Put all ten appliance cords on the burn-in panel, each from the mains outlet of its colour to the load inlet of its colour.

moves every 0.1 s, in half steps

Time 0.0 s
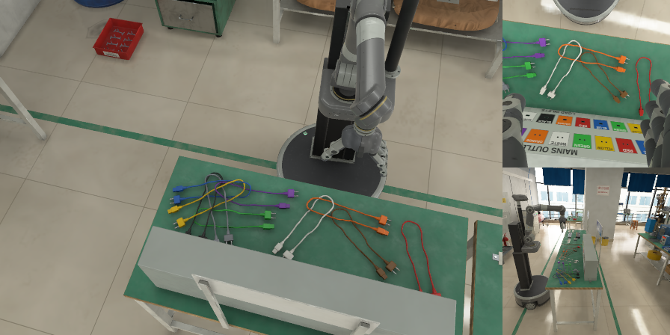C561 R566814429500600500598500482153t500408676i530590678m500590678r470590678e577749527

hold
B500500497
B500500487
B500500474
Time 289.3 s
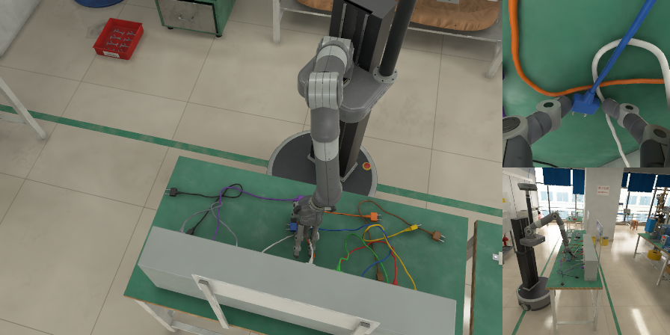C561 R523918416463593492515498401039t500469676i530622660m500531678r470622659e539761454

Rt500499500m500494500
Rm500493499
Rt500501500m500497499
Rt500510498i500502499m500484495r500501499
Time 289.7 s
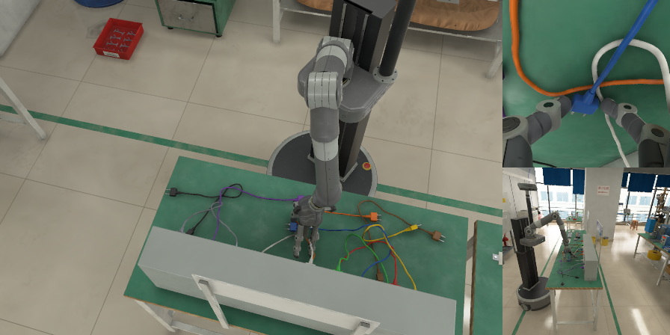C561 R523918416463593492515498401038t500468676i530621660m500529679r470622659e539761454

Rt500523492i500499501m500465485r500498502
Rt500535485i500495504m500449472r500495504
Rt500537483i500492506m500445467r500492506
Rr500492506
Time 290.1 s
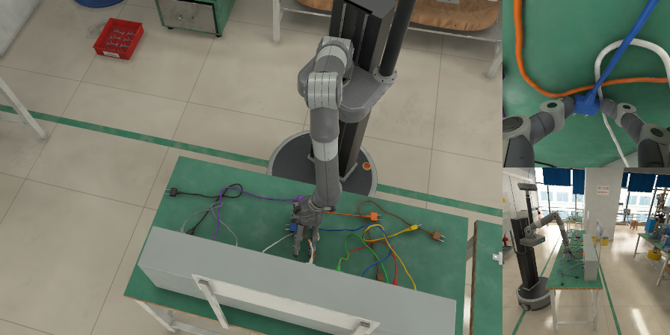C561 R523918416463593492516498401031t500473675i530619661m500527678r470614666e539761454

R503494503i500492506r500495503
R502482505502500501500i500492506r500499501
R502468516500502504500i500492505r500501499
R499458532501502509500i500492505
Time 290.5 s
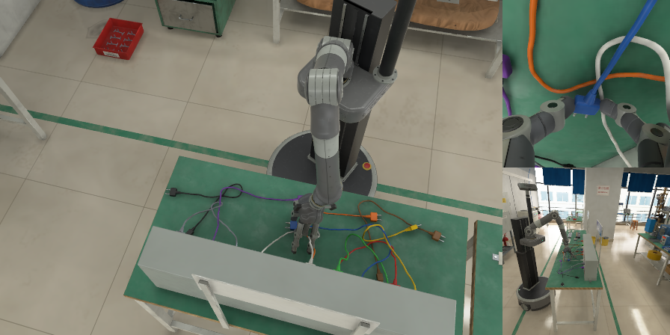C561 R523914418462592493515498401030t500474675i530610668m500527678r470606672e540757456

R503448545502500512500i500492505m500445467r500502499
R512434549501498513500i500492505
R518428545501496509500i500492504
R521430537500492504500
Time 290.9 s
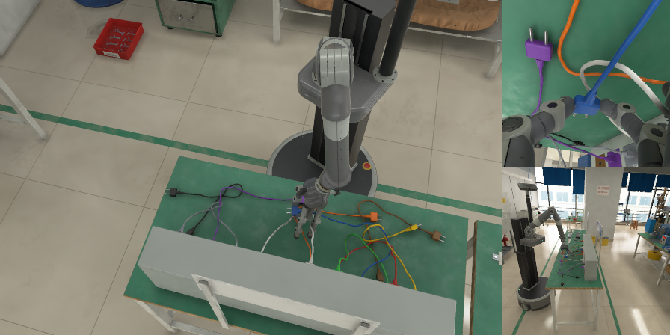C561 R525900428455589492517499401030t500474675i530601674m500527678r470607671e546745465

R519440527502490501500
R518454519502492501500i500496502
R513470510
R505488504
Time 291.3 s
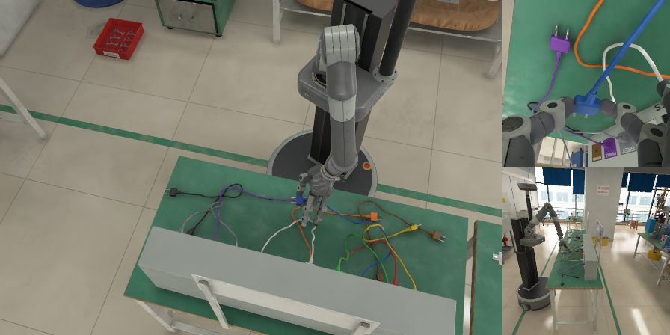C561 R529890432455589489522500403030t500474675i530596676m500527678r470608670e549736474

hold
hold
hold
hold
hold
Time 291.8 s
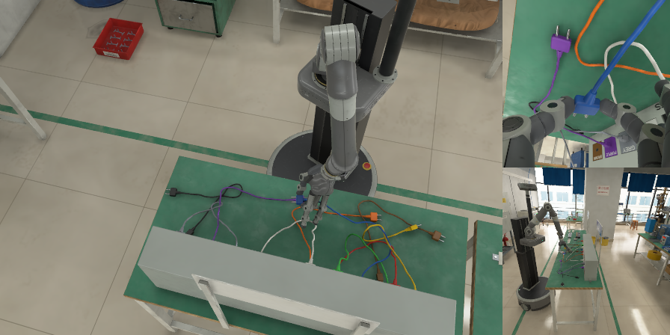C561 R529889432455589490522500402030t500474675i530595677m500527678r470608670e549736474

R501498498
R504484495
R509466493500498500500
R515444491500490500500
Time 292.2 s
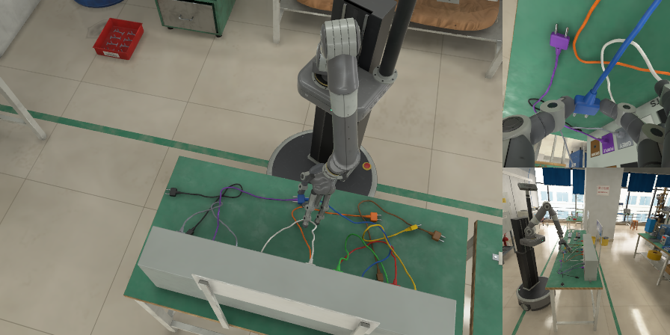C561 R531884431455589489524500403030t500474675i530595677m500527678r470608670e549734477

R518426488500482500500t500530486i500498501m500450473r500499501
R527416481500476500500t500525490i500496501m500457480r500497502
R536416476500474500500i500497501m500458480r500498501
R552430464501472498500t500528488i500500499m500453476
